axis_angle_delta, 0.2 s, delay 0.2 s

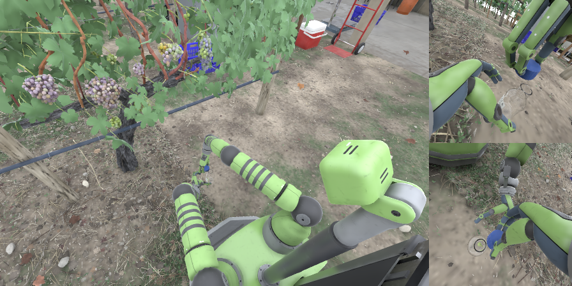R 708 -179 199, 8 -21 -97, -38 90 -22, 47, tips 15 10 146, 23 71 144, 6 71 144. L 681 -153 104, 11 -81 -57, -99 -14 0, 103, tips 15 18 143, 23 -99 143, 6 -100 144. Camera 29 299 1438, 51 -40 -76, -56 -83 6

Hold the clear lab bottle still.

right position: 0.0 0.0 0.0; gripper: 3.2; thumb: 0.2 1.3 0.1; index: -0.1 -1.0 -0.2; middle: 0.0 -0.5 -0.1
left position: 0.2 -1.9 -1.3; gripper: 10.3; thumb: 0.0 0.0 -0.1; index: 0.0 0.0 0.0; middle: 0.0 0.0 0.0
